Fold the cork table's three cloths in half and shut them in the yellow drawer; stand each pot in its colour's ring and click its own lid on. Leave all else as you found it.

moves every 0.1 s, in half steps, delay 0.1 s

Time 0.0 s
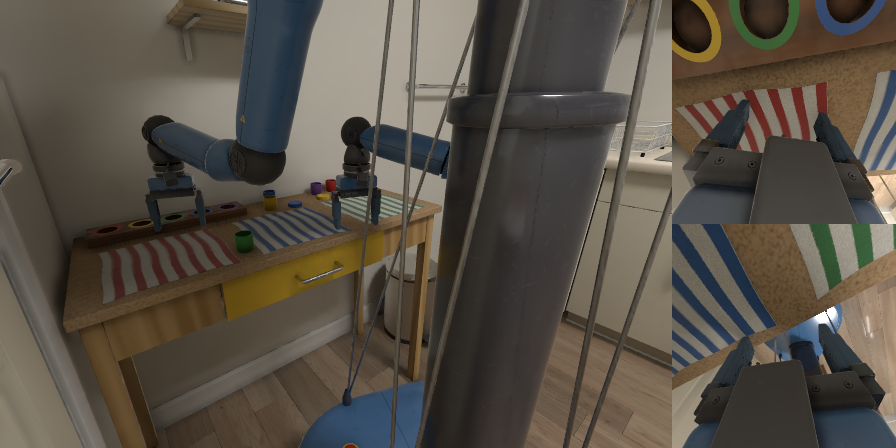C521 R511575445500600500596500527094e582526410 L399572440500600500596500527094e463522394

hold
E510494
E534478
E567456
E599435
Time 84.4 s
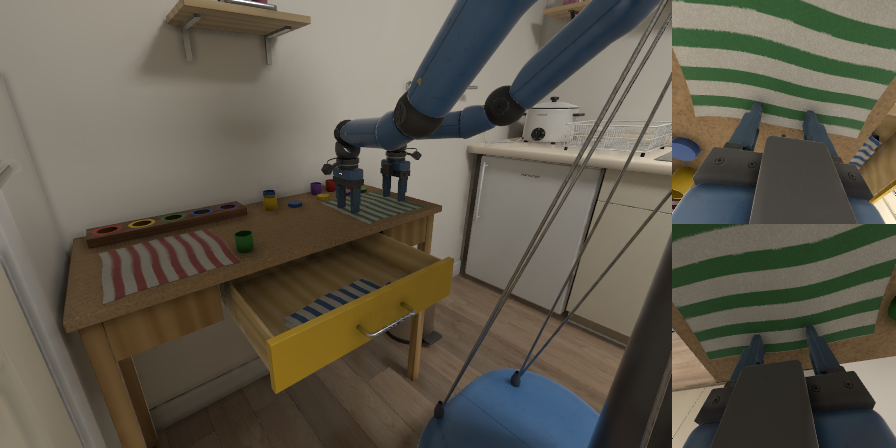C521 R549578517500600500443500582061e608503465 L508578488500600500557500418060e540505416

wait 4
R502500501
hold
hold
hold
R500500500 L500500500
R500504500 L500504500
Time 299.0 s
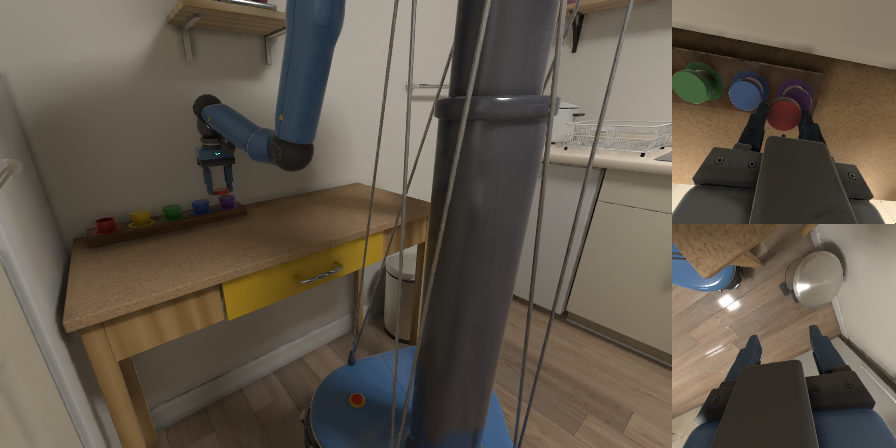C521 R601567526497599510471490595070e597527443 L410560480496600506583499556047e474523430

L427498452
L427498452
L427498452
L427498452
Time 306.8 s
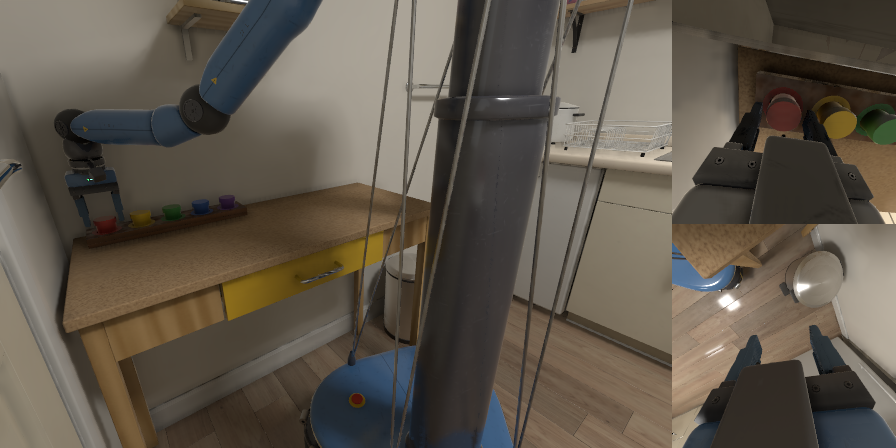C521 R601567526497599510471490595070e597527443 L351568441496600506582500557060e432501424

L516450501505500504500
L535446502507500504518
L555456505509500505500
L569468507510500507523
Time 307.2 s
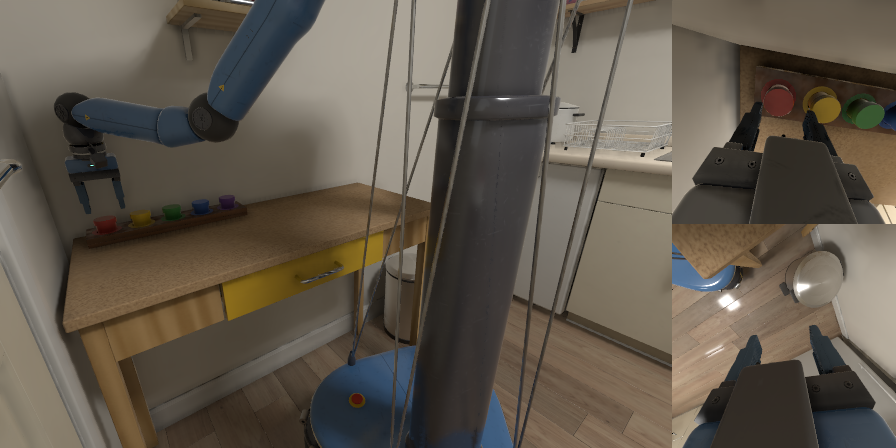C521 R601567526497599510471490595070e597527443 L355558441493599509583500556060e437506423

L578480512510500507500
L581486515511500505505
L581488515509500505500
L579488514509500505504
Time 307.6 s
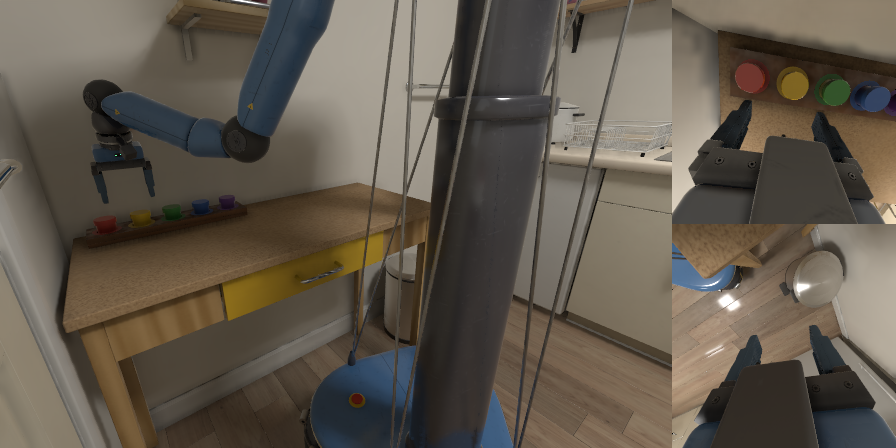C521 R602567526497599510471490595070e597527443 L371552444488598517582500557088e454517420

L573490514509500505500
L565492512508500502500
L550494509506500502500
L536496507
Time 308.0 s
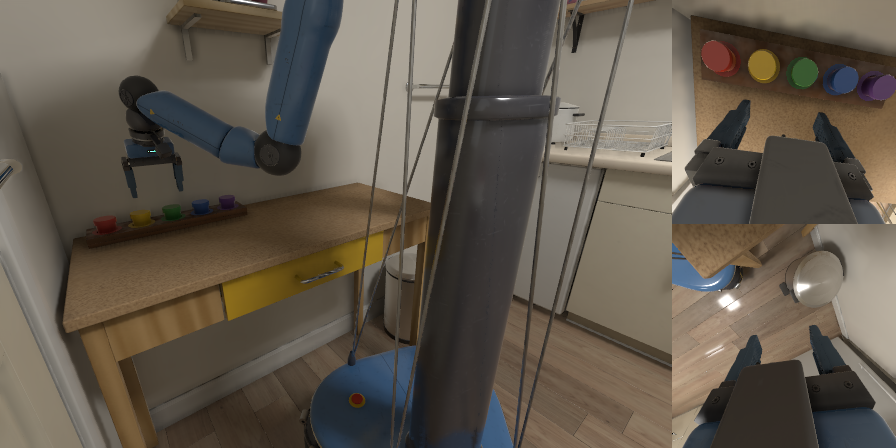C521 R602567526497599510471490595070e597527443 L387550446484596523582500557092e469523418

L518498503502500501500
hold
L500500500
hold
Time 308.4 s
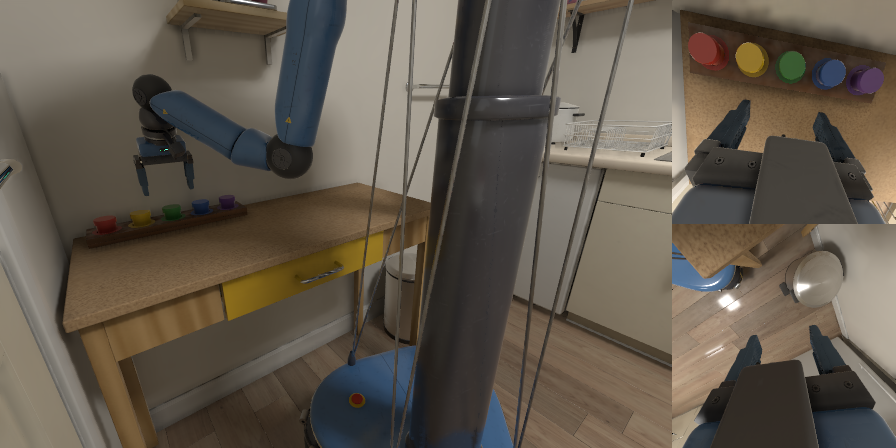C521 R602567526497599510471490595070e597527443 L392549447483595524582500557092e474524418

hold
hold
hold
hold
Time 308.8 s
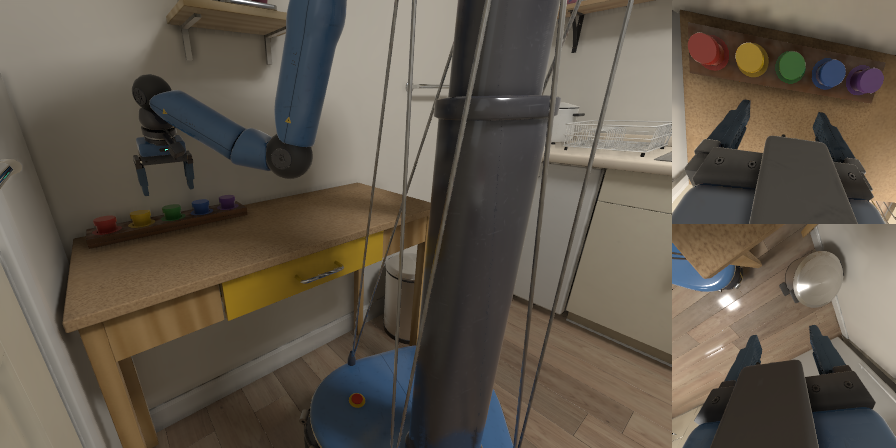C521 R601567526497599510471490595070e597527443 L392549447483595525582500557092e474524418

hold
hold
hold
hold
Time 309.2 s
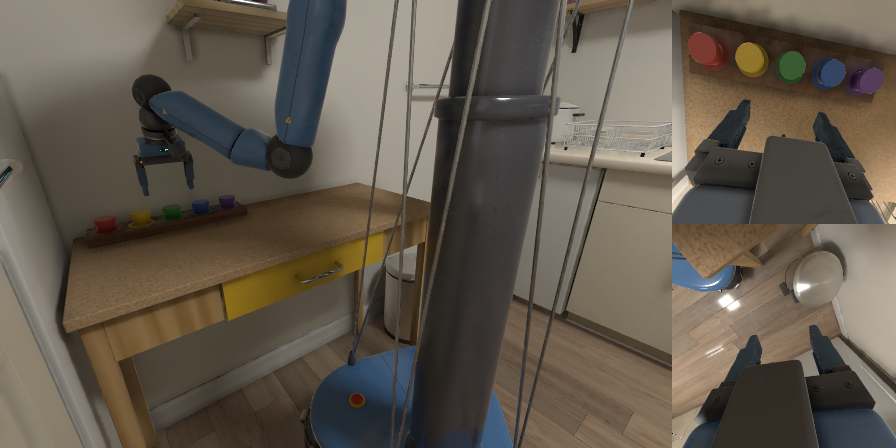C521 R601567526497599510471490595070e597527443 L392549447483595524582500557092e474524418

done
